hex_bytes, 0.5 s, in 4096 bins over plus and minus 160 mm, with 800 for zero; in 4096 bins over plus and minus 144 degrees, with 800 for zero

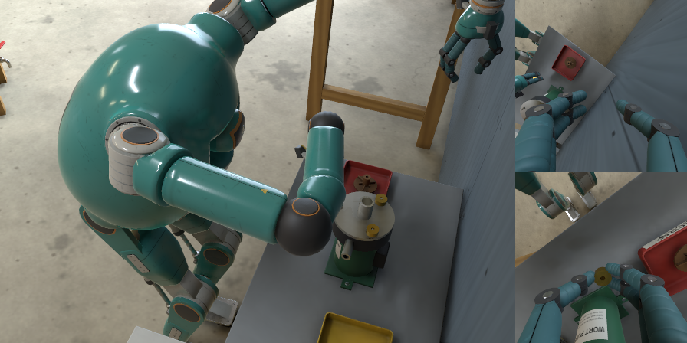R 146 1029 864, 1 100 -1, 77 -1 64, 13, tips 0 -16 144, 12 14 146, -12 15 146. L 432 728 974, 2 100 1, 97 -2 23, 42, tips 0 30 145, 12 -29 147, -12 -29 147. Base. Camera 1098, 1 73 69, 100 -1 0

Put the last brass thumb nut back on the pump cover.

7C57F61FF802803800FFF80080B7F48007EF7F7800800800800800800800800800AA3800800800800800800800800800800800800
